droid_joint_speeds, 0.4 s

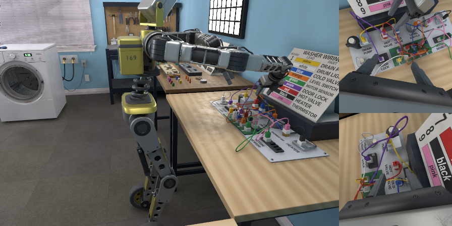R joints 83 28 -92 47 124 -71 -77, 600 -151 137, 2 58 -82, 100 -4 0, 54. L joints 90 9 -91 103 62 -78 63, 441 -88 203, 45 -24 -86, -55 -83 -6, 90. Torso joints 451. Base. Camera -142 -1190 515, 21 90 -39, 97 -22 0

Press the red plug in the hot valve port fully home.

[-0.10, -0.12, 0.00, -0.09, -0.01, 0.09, -0.03, 0.51, -0.08, -0.07, -0.06, 0.06, -0.28, -0.05, 0.48, 0.19, -0.001, 0.000, 0.000, 0.000]
